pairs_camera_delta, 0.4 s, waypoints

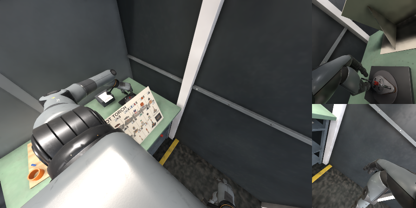R 308 456 549, 0 61 79, 64 -60 47, 96, tips 17 -13 122, 29 106 123, 6 107 125, -18 107 121. L -232 -91 886, 4 40 92, -99 16 -3, 6, tips 17 -31 124, 25 -62 125, 6 -44 75, -13 -40 67. Base. Head 40 52. Camera 1547, 0 -62 -78

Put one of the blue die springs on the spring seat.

R: position x=+0 y=+0 z=+0 rotation rx=-0.6 ry=+0.1 rz=+0.0 thumb thumb_x=+0 thumb_y=+0 thumb_z=+0 index index_x=+0 index_y=+0 index_z=+0 middle middle_x=+0 middle_y=+0 middle_z=+0 ring ring_x=+0 ring_y=+0 ring_z=+0 | L: position x=+0 y=-4 z=-6 rotation rx=-0.5 ry=-0.1 rz=+0.1 grip=+1 thumb thumb_x=+0 thumb_y=+0 thumb_z=+0 index index_x=+0 index_y=+0 index_z=+0 middle middle_x=+0 middle_y=+0 middle_z=+0 ring ring_x=+0 ring_y=+0 ring_z=+0 | base forward=+0 left=+0 turn_left=+0.0
